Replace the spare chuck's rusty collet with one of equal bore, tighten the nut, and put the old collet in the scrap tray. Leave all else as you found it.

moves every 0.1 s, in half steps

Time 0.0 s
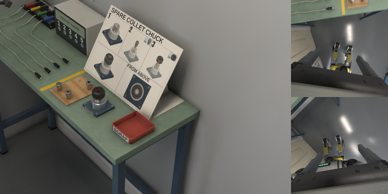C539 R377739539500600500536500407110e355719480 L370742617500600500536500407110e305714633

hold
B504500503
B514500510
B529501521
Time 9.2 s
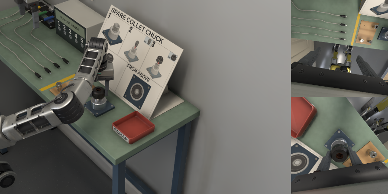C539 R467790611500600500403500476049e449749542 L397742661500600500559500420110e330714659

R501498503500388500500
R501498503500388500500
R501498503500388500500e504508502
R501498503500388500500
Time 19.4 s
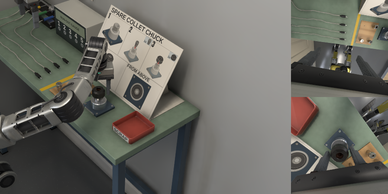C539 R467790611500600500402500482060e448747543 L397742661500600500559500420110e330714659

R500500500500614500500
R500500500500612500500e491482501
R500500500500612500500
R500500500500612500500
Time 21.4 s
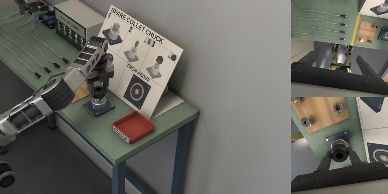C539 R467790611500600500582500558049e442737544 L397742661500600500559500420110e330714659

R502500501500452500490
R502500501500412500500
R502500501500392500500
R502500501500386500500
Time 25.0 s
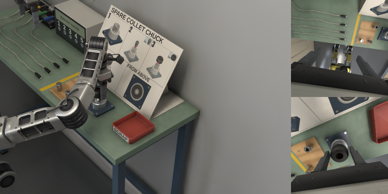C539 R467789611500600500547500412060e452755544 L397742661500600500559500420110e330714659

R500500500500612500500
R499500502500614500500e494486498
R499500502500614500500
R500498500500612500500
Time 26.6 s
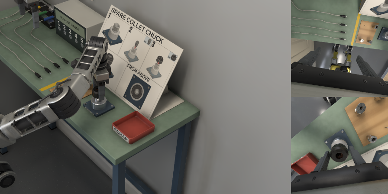C539 R467789611500600500472500596060e446744543 L397742661500600500559500420110e330714659

R500500500500614500500
R500500500500614500500
R500500500500612500500
R500500500500612500500e485478505
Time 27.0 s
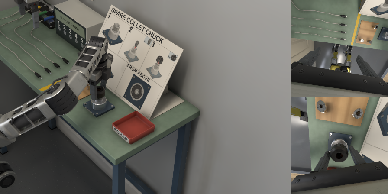C539 R467789611500600500553500585060e444741543 L397742661500600500559500420110e330714659

R500500500500604500500
R500498500500566500500
R500500500500524500500
hold
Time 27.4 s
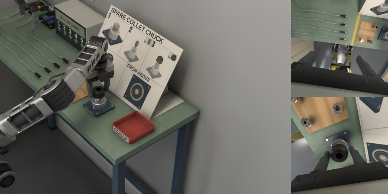C539 R467789611500600500582500557060e442738544 L397742661500600500559500420110e330714659

hold
R500500500500500500460
R500500500500500500460
R500500500500500500460
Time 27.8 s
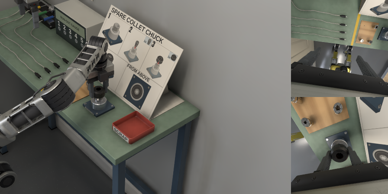C539 R467789611500600500582500557049e442738544 L397742661500600500559500420110e330714659

R502500501500500500490
R502500501500492500490
R502500501500454500490
R502500501500412500500
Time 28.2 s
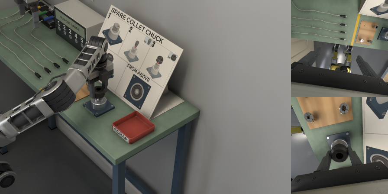C539 R467789611500600500567500574049e443738543 L397742661500600500559500420110e330714659

R502500501500390500500
R502500501500386500500
R502500501500386500500e510514498
R502500501500386500500
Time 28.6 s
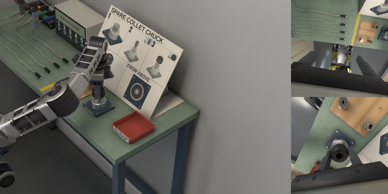C539 R467789611500600500490500600049e445742543 L397742661500600500559500420110e330714659

R502500501500386500500
R502500501500386500500
R502500501500386500500
R501500503500386500500e506512502
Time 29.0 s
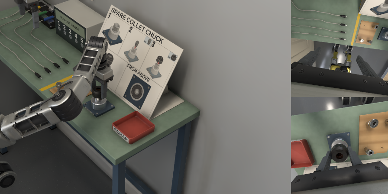C539 R467789611500600500426500567049e448746542 L397742661500600500559500420110e330714659

R501500503500386500500
R501500503500386500500
R501500503500386500500
R501500503500384500500
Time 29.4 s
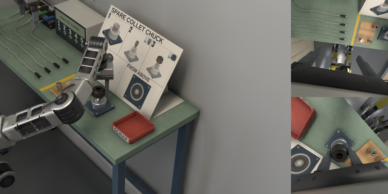C539 R467789611500600500402500480049e449749543 L397742661500600500559500420110e330714659

R501500503500384500500e506510502
R501500503500386500500
R501500503500386500500
R501500503500386500500
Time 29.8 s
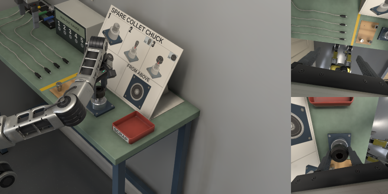C539 R467789611500600500450500414049e450752543 L397742661500600500559500420110e330714659

R499500502500386500500e503508503
R499500502500386500500
R499500502500386500500
R499500502500386500500
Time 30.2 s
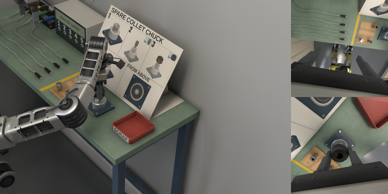C539 R467789611500600500531500405049e451754543 L397742661500600500559500420110e330714659

R499500502500386500500
R500500500500394500500e503506503
R500500500500434500500
R500500500500476500500
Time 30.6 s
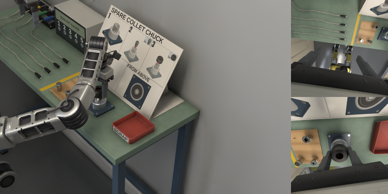C539 R467789611500600500580500439049e452756544 L397742661500600500559500420110e330714659

hold
hold
R500500500500500500511
hold
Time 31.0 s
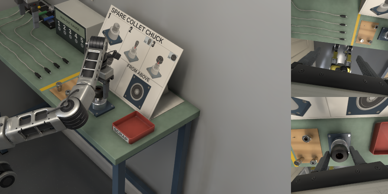C539 R467789611500600500580500440060e452756544 L397742661500600500559500420110e330714659

hold
hold
R500500500500508500500
R500500500500546500500
R500500500500584500500
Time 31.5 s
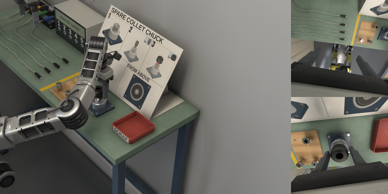C539 R467789611500600500576500435060e452756544 L397742661500600500559500420110e330714659

R500500500500604500500
R500500500500608500500e494486498
R500500500500608500500
R500498500500610500500
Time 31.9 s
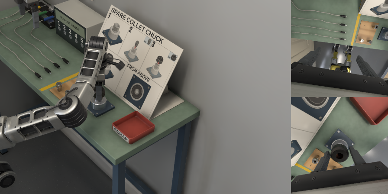C539 R467789611500600500500500400060e451754543 L397742661500600500559500420110e330714659

R500500500500610500500
R500500500500608500500e494486498
R500500500500608500500
R500500500502608501500
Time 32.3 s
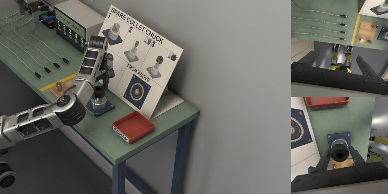C539 R467789611500600500428500431060e450751543 L397742661500600500559500420110e330714659

R500500500500608500500
R500500500500608500500e492484499
R499500502500610500500
R500500500500610500500
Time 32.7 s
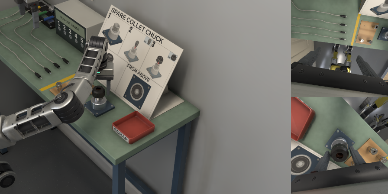C539 R467789611500600500400500505060e449748543 L397742661500600500559500420110e330714659

R500500500500608500500
R500500500500608500500
R500500500500608500500e489480500
R500500500500608500500
